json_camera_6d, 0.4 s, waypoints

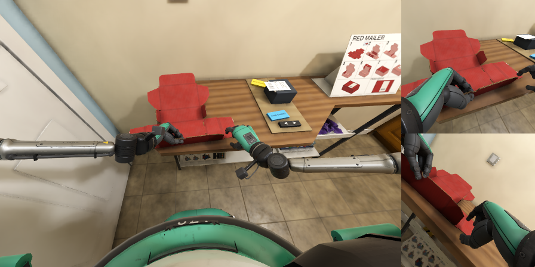R 122 19 561, -23 10 97, -37 -93 1, 23, tips 15 20 124, 15 72 126, 6 43 75, -10 40 66, -21 39 60. L -81 24 543, 61 39 69, 10 82 -56, 0, tips 16 -38 123, 20 -50 125, 4 -52 124, -12 -52 121, -28 -51 109. Base. Head -6 49. Camera 1327, 1 -59 -81
{"right": {"position": [0.122, 0.019, 0.561], "rotation": [-0.901, 0.356, -0.247, -0.369, -0.929, 0.007], "gripper": 0.023, "thumb": [0.015, 0.020, 0.124], "index": [0.015, 0.072, 0.126], "middle": [0.006, 0.043, 0.075], "ring": [-0.010, 0.040, 0.066], "little": [-0.021, 0.039, 0.060]}, "left": {"position": [-0.081, 0.024, 0.543], "rotation": [0.789, -0.412, -0.456, 0.105, 0.821, -0.561], "gripper": 0.000, "thumb": [0.016, -0.038, 0.123], "index": [0.020, -0.050, 0.125], "middle": [0.004, -0.052, 0.124], "ring": [-0.012, -0.052, 0.121], "little": [-0.028, -0.051, 0.109]}, "base": [0.000, 0.000, 0.000], "head": [-0.098, 0.861]}

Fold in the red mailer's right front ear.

{"right": {"position": [0.108, 0.056, 0.545], "rotation": [-0.959, 0.228, -0.168, -0.232, -0.973, 0.005], "gripper": 0.022, "thumb": [0.015, 0.020, 0.124], "index": [0.015, 0.072, 0.125], "middle": [0.006, 0.043, 0.075], "ring": [-0.011, 0.040, 0.066], "little": [-0.021, 0.039, 0.060]}, "left": {"position": [-0.081, 0.026, 0.547], "rotation": [0.789, -0.417, -0.451, 0.109, 0.817, -0.567], "gripper": 0.000, "thumb": [0.019, -0.068, 0.108], "index": [0.020, -0.034, 0.117], "middle": [0.004, -0.047, 0.122], "ring": [-0.012, -0.049, 0.119], "little": [-0.028, -0.050, 0.109]}, "base": [0.000, 0.000, 0.000], "head": [-0.098, 0.861]}
